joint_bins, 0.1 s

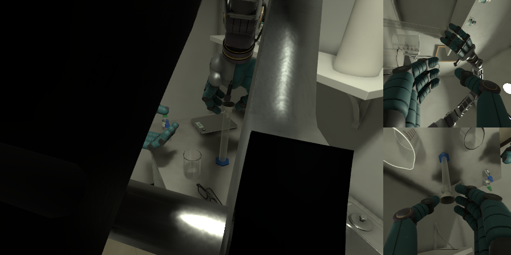R joints -21 51 -20 71 1 32 -91, 990 -53 287, 49 14 -86, -15 99 7, 46, tips 0 -37 231, 37 35 234, 0 37 234, -37 35 234. L joints 42 92 51 43 30 89 67, 853 142 233, 11 -94 33, 8 34 94, 44, tips 0 37 232, 37 -35 235, 0 -35 235, -37 -35 235. Torso joints 228. Camera 243 -217 627, 79 33 -51, 39 -92 2

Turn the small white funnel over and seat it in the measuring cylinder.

128 128 128 128 128 128 128 40 128 128 128 128 128 128 128 128 128 128 128 128 128 128 128 128 128 128 128 56 128 128 128 128 128 128 128 128 128 128 128 128 128
